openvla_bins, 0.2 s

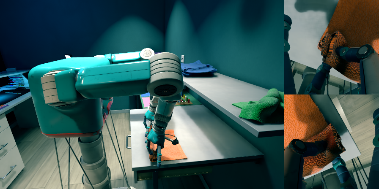R 48 281 714, -21 93 30, -92 -9 -37, 5, tips 0 -17 121, 77 0 121, 0 1 123, -81 0 120. L 39 212 915, -21 92 32, 95 27 -14, 5, tips 0 17 121, 75 0 122, 0 -1 120, -75 0 122. Base. Camera 1298, -3 -94 -33

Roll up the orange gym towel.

135 127 129 127 120 150 0 128 128 128 128 128 128 128 128 128 128 128 128 135 128 128 127 121 150 0 128 128 129 128 128 128 128 128 128 128 128 128 128 128 128
